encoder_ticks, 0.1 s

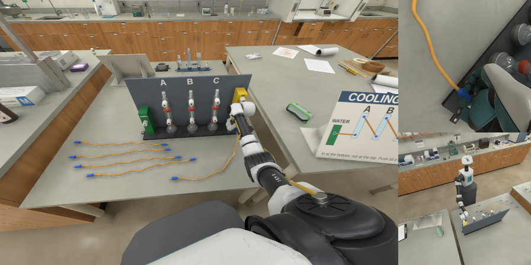R joints 34 23 64 26 -83 -94, 538 -451 50, 17 -54 -82, 24 83 -50, 3, tips 18 33 106, 19 57 108, 7 45 63, -10 43 56, -22 42 51. Torso joints 371. Base. Head -19 49. Camera 75 -30 708, 61 -22 -77, -33 -94 1
2432,2307,2777,2343,1108,977,3,18,33,106,19,57,108,7,45,63,-10,43,56,-22,42,51,371,0,0,2048,1829,2601

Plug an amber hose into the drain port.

2442,2309,2768,2341,1111,974,0,18,50,98,23,36,90,7,45,62,-11,44,55,-22,42,51,371,0,0,2048,1828,2601
